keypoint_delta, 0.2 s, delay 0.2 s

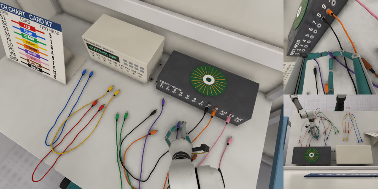R 166 699 189, 19 69 70, -17 73 -66, 18, tips 0 -16 198, 12 7 198, -13 8 198. Base. Camera 724, 0 89 45, 100 0 0

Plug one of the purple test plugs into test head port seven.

R499510501499503498501497504t500503501i498499501m502499501 B500500500
